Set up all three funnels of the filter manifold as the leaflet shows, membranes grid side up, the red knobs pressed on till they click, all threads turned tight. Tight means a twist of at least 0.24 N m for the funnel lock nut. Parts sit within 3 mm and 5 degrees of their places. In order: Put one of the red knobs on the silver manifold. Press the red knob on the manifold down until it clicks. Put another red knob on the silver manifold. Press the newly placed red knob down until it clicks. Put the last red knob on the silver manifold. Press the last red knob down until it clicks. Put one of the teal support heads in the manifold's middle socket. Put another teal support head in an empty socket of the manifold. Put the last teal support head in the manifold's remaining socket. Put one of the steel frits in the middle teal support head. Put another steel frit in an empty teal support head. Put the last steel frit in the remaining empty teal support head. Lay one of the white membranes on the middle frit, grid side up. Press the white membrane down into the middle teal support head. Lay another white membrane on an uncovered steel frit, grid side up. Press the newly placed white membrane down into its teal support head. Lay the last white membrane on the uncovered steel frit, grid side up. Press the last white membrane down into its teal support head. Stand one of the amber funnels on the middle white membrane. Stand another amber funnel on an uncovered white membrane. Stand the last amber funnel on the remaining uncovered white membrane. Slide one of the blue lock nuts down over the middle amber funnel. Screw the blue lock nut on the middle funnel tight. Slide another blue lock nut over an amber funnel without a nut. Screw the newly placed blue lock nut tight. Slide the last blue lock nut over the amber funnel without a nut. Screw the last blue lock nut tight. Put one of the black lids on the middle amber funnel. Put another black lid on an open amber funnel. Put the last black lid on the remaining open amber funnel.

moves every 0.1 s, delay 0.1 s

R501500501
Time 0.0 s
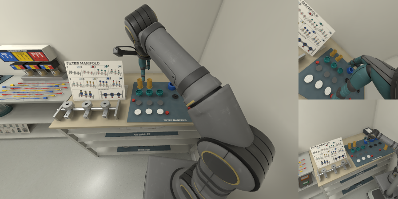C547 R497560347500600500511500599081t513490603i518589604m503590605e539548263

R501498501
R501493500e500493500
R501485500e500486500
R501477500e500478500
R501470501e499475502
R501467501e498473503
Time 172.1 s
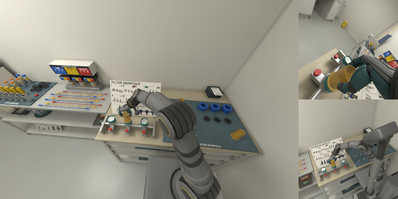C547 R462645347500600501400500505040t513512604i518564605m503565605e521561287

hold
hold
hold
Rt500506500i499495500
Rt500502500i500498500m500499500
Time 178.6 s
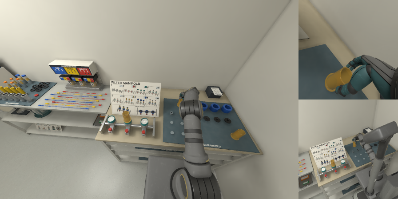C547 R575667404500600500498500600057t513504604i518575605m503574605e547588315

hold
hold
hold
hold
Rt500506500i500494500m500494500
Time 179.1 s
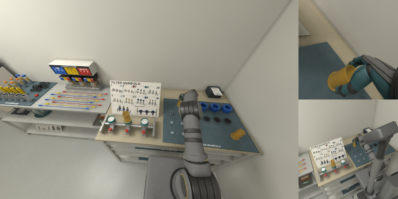C547 R575670404500600500498500600057t513504604i518575605m503574605e547589315

Ri500489500m500489500
Rt500506500i500495500m500495500
Rt500505500i500495500m500495500
Rt500504500
Rt500499500i499500500m500499500
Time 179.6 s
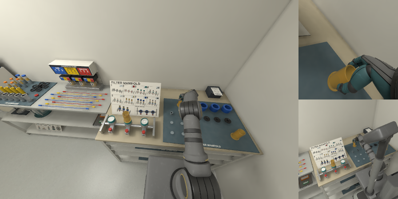C547 R575670404500600500498500600043t513511604i518566605m503566606e547589315

Rt500504500i499498500m500499500
Rt500509499i500495499m500498499
R499495498500499500500
R496486496500498500500t500509499i500494499m500496499
R486478489500494500500
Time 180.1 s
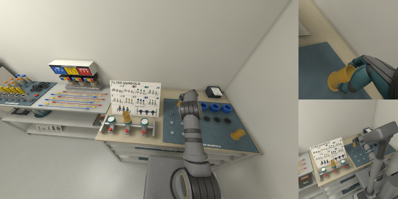C547 R574669404500600500497500600041t513512604i518566605m503565605e547588315

R472473480500488500500
R459473470500483500500t501508499
R450474464500479500500
R448476462500478500500
R446478461499477500500
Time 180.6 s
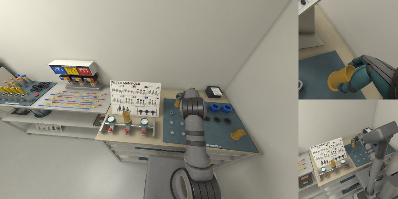C547 R559659393500600501476499597041t513512604i518565605m503565605e543572306

R446479461499477500500
R446479461499477500500
R447478461500477501500
R446478460499477501500
R447478460499477501500
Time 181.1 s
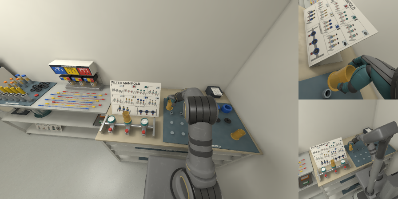C547 R540651379500600501449500586041t513512604i518565605m503565605e541560293

R446478461499477500500
R447478461500477500500
R447478461500478500500
R447479461499478500500
R447479461499478500500
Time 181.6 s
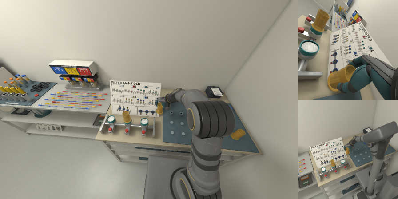C547 R516641361500600501423500564041t513512604i518565605m503565605e539553280

R447480462499477500500
R448481462499478501500
R455486467500480501500
R465496474500485501500
R478502484500490500500
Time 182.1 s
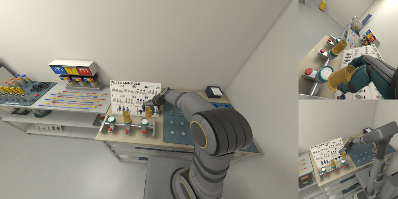C547 R497635348500600500408500540041t513512604i518565605m503565605e538550273

R489504492
R496502497t499508499
hold
hold
hold
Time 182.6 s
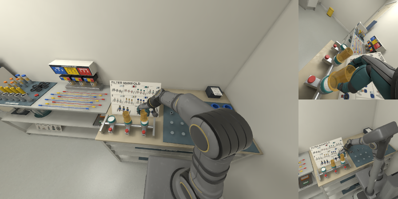C547 R493636344500600500406500534041t512512604i518565605m503565605e538550273

hold
hold
hold
hold
hold
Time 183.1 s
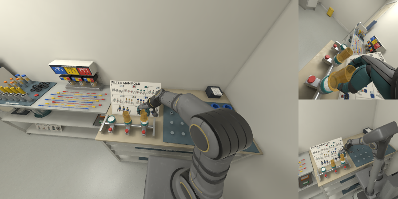C547 R493636344500600500406500535041t512512604i518565605m503565605e538550273

hold
hold
hold
R502507501
R502515501
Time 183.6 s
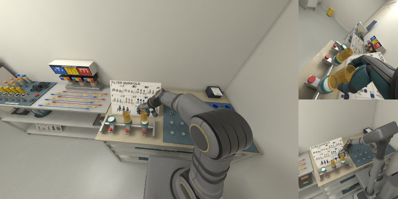C547 R493636344500600500406500535041t512512604i518565605m503565605e538550273

R502520501
R501519500t501509499e493504508
R501516500
R501512500
R501508500
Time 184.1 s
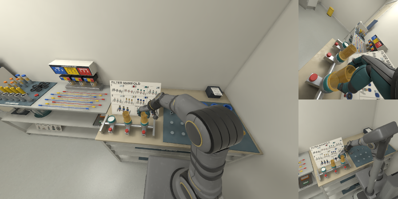C547 R493644344500600500406500535041t512512604i518565605m503565605e535552277

hold
hold
hold
Rt501506500i500496500m500498500
Rt500502500i500499500m500499500
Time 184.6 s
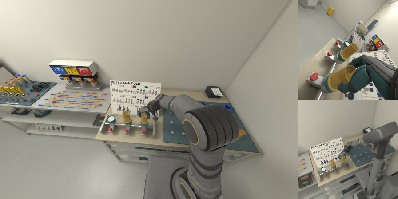C547 R493645344500600500406500535040t512512604i518565605m503565605e535552277

R501499500t500499500i500501500m500501500
Rt500499500i500501500m500501500
Rt500498500i500502500m500502500
Rt500498500i500502500m500503500
Rt500495500i500506500m500506500
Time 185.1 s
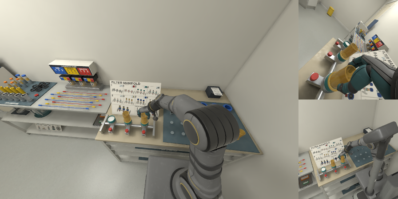C547 R493645344500600500406500535046t512510604i518568605m503567605e535552277

Rt500494500i500507500m500507500
hold
hold
Rm501501500
R500499501
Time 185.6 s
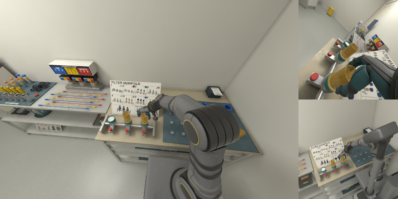C547 R493645344500600500406500535058t512504604i518574605m503574605e535552277

R500498501
R500492501
R501484500
R503471500
R507462499500501500500
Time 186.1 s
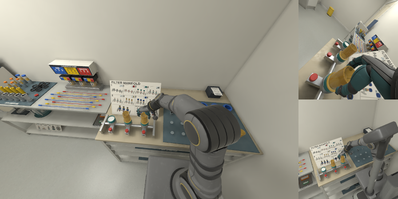C547 R493642345500600500406500535058t512504604i518574605m504574605e536551275

R523463498500506500500
R542472496500512500500
R559487495499517500500
R566499494499519500500
R568507494499519500500
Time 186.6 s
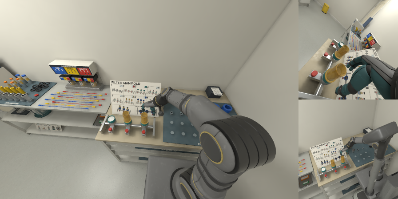C547 R506630343500600500411500547058t512504604i518575605m504574605e543548264

R568511494500519500500
R568512493500519500500
R568512493500519500500
R568512493500519500500
R568513494500519499500
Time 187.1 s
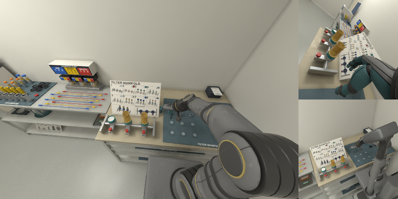C547 R534635341499600500427499569058t512504604i518575605m504574605e548547258

R567513494499520499500
R567513494499520499500
R567512494499519500500
R568512494500519500500
R568512494500519500500
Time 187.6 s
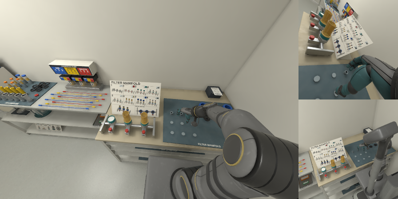C547 R561640338499600500449500586058t512504604i518575605m504574605e549548262

R568512494500520499500
R568513493500520499500
R568512494500520499500
R568513494500519499500
R568512494500519500500e514514537
